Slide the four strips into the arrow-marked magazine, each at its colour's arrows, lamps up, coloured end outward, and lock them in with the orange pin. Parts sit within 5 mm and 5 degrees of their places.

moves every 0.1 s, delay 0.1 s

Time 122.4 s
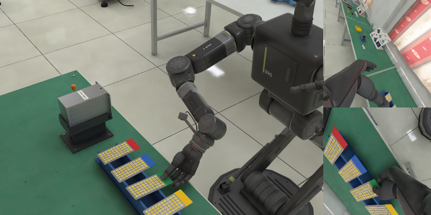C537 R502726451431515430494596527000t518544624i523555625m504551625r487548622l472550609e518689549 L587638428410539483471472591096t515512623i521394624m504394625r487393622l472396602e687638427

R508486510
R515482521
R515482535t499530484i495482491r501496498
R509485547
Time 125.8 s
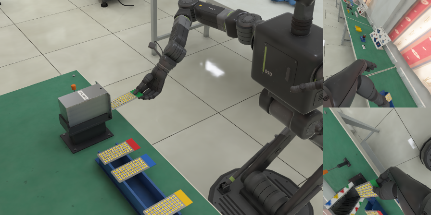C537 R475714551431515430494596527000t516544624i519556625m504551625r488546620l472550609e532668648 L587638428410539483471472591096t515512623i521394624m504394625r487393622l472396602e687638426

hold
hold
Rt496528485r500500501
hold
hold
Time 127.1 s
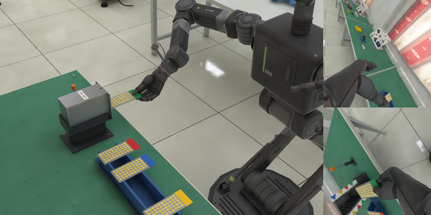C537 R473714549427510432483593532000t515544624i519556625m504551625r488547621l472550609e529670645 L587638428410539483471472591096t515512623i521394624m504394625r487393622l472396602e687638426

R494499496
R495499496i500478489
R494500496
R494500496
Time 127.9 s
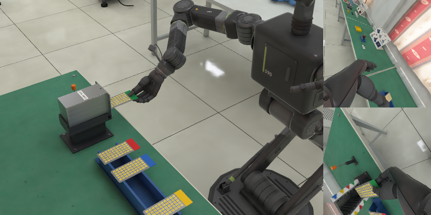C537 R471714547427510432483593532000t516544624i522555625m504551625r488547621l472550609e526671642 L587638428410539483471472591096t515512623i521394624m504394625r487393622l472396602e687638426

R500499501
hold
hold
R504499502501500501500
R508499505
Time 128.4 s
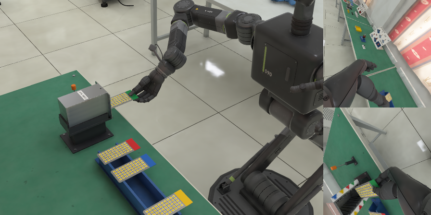C537 R471714547427510432483593532000t516544624i522555625m504551625r488547621l472550609e527671643 L587638428410539483471472591096t515512623i521394624m504394625r487393622l472396602e687638426

R511500507
R510500507
R506499504
R502499502
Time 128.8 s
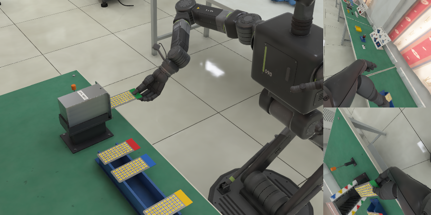C537 R475714550427510432483593533000t516543624i522555625m504551625r487548621l472550609e529671645 L588638428410539483471472591096t515512623i521394624m504394625r487393622l472396602e687638426

hold
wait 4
R499500499498500499500
R497500498496500498500
R496500498495499496500
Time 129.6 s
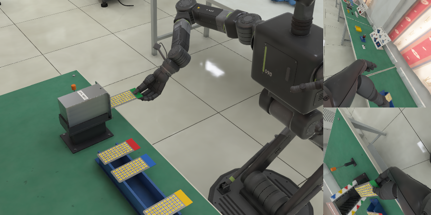C537 R475714550427510432483593532000t516543624i522555625m504551625r487548621l472550609e529670645 L587638428410539483471472591096t515512623i521394624m504394625r487393622l472396602e687638426

R495500497495499496500
R494500497495499497500
R494500496496500498500
R494500496
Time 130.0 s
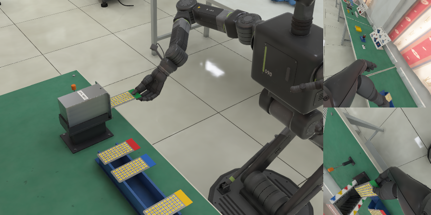C537 R473714549428508431487596526000t516543624i522555625m504551625r487548621l472550609e530670646 L587638428410539483471472591096t515512623i521394624m504394625r487393622l472396602e687638426

R494500496
R494500496
R494500496
R495499496
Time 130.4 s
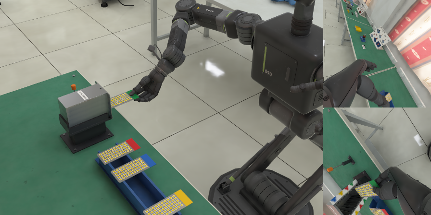C537 R471714548428508431488596524000t516543624i522555625m504551625r487548621l472550609e529671645 L587638428410539483471472591096t515512623i521394624m504394625r487393622l472396602e687638426

hold
hold
hold
R496500497
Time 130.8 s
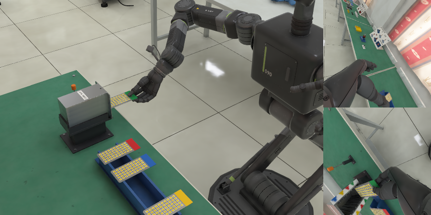C537 R470714547428508431488596524000t516543624i522555625m504551625r487548621l472550609e528671644 L587638428410539483471472591096t515512623i521394624m504394625r487393622l472396602e687638426

R491500494
R484499489
R478499485
R475499482
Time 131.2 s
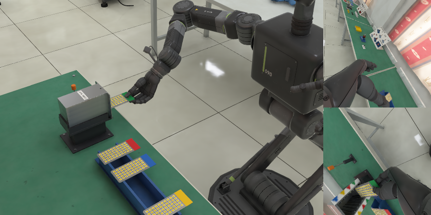C537 R466714544428508431488596524000t516543624i522555625m504551625r487548621l472550609e526672642 L587638428410539483471472591096t515512623i521394624m504394625r487393622l472396602e687638426

R474500482
R475500483t495528485i498479490r501497498e485501480
R476500483
R481499486
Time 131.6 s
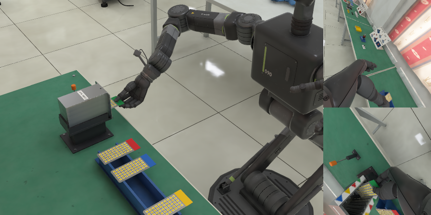C537 R456714537428508431488596524000t515543624i521555625m504551625r488548621l472550609e520674634 L587638428410539483471472591096t515512623i521394624m504394625r487393622l472396602e687638426

R486500490
hold
hold
R500499500
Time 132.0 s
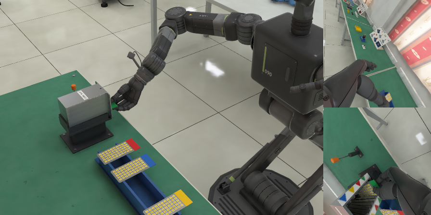C537 R452714534428508431488596524000t515543624i520555625m504551625r488548621l472550609e517674629 L587638428410539483471472591096t515512623i521394624m504394625r487393622l472396602e687638426

hold
hold
R499500499t496514494i500489496m500495498r500499500
R498500499t500499500i500499500m500499500r500500501
R498500498i500501500m500501500r500501500l500501500
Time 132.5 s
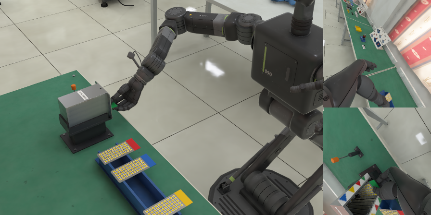C537 R451714534428508431488596524000t515543624i520555625m504551625r488548621l472550609e517674629 L587638428410539483471472591096t515512623i521394624m504394625r487393622l472396602e687638426

Rt500499500i500502500m500502500r500502500l500502500
R499500499t499499499i500502499m500502499r500503499l500503500
R500500500t499498500i500503500m500503500r500503500l500504500
R504500503t499490500i500508500m500509500r500513501l499511500
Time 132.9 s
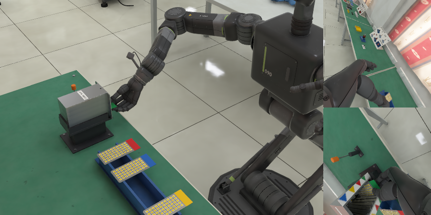C537 R451714533428508431488596524000t516540624i520557625m504553625r488550621l472553609e517674629 L587638428410539483471472591096t515512623i521394624m504394625r487393622l472396602e687638426

R509499507t499489500i500508500m500510500r500510500l500510500
R517499513t500492500i501504500r500508500
R521498516500500498500r500505500l501506500
R516494514502499493500
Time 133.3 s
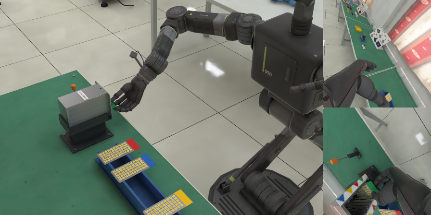C537 R455714536428508431488596524019t515530624i521565625m504563625r488561621l472563609e518674631 L587638428410539483471472591096t515512623i521394624m504394625r487393622l472396602e687638426

R505489508503498487500
R497486503503497484500r500501500
R493488500502497484500
R488492494502498489500
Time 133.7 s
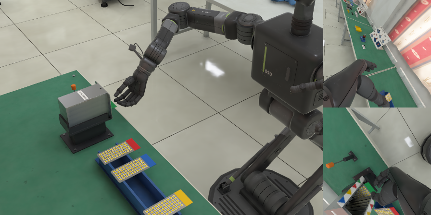C537 R457711540432522430503596527020t515529624i521565625m504564625r488565621l472567609e520670635 L587638428410539483471472591096t515512623i521394624m504394625r487393622l472396602e687638426

R482496488
R478499484
R477499483e487499479
R481499486
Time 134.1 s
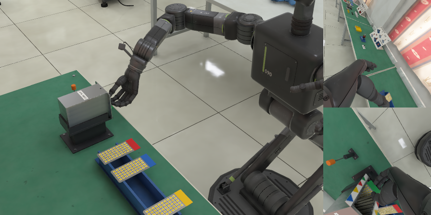C537 R451710535435527429509595528020t515529624i521565625m504564625r488565621l472567609e516670629 L587638428410539483471472591096t515512623i521394624m504394625r487393622l472396602e687638426

R485499489
R490499493
R493499495
hold
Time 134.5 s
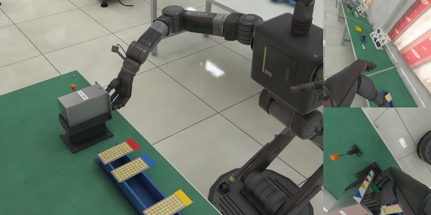C537 R446710531435527429509595528020t515529624i521565625m504564625r488565621l472567609e513669623 L587638428410539483471472591096t515512623i521394624m504394625r487393622l472396602e687638426

hold
R500499500
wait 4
R500499501
hold
hold
R506499504t500497500i500503500m500503500r500503500l500503500
R512499508
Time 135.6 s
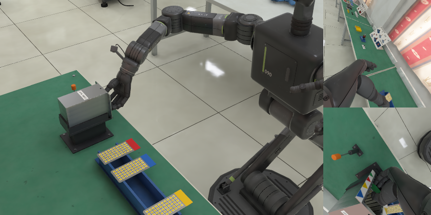C537 R445710531435527429509595528020t515529624i521565625m504564625r488565621l472567609e513669622 L587638428410539483471472591096t515512623i521394624m504394625r487393622l472396602e687638426

R524500516m500503500
R533500519
R541503509499500502500
R544507492499500504500
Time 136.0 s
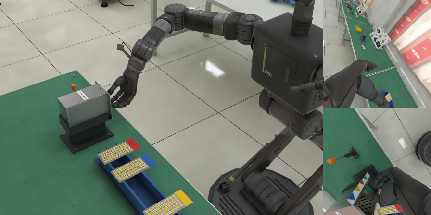C537 R452710536435527429509595528026t515526624i521567625m504567625r488568621l472570609e516669629 L587638428410539483471472591096t515512623i521394624m504394625r487393622l472396602e687638426

R542512472499500506500
R538514459500500506500e485511473
R535514452500500507500e481514462
R533514451500500507500e481516455
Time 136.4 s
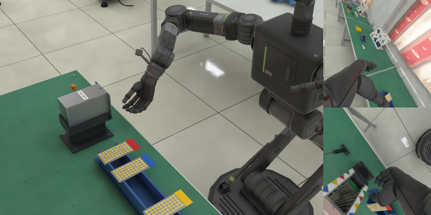C537 R468713528433522429503596527026t515526624i521567625m504568625r488568621l472570609e516672627 L588638428410539483471472591096t515512623i521394624m504394625r487393622l472396602e687638426

R530516452499500506500e483520452
R525517454499500504500e486521451
R519518457500501503500e490520453
R514517461e494517456
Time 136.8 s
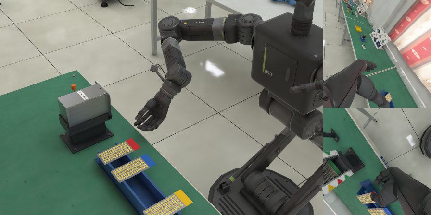C537 R480719510431516429495596527026t515526624i521567625m504568625r488568621l472570609e509679610 L587638428410539483471472591096t515512623i521394624m504394625r487393622l472396602e687638426

R509514470e497512467
R505510480
R502505491
hold
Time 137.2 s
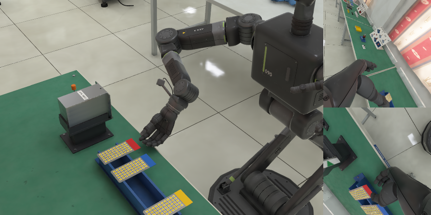C537 R484725498430516430494596527026t515526624i521567625m504568625r488568621l472570609e508684596 L587638428410539483471472591096t515512623i521394624m504394625r487393622l472396602e687638426

R500500501
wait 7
R499499501
hold
hold
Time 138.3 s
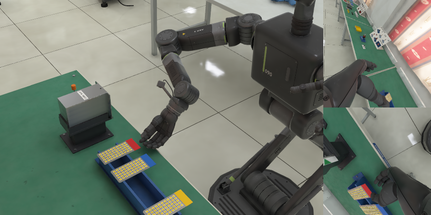C537 R484725497431516430494596527026t515526624i521567625m504568625r488568621l472570609e508685595 L587638428410539483471472591096t515512623i521394624m504394625r487393622l472396602e687638426

R495499498t500505500i500495500m500495500r500495500l500495500
R490499495499500500500
R484499491t500505500i500495500m500495500r500495500l500495500
R482500489t500504500i500495500m500495500r500495500l500495500
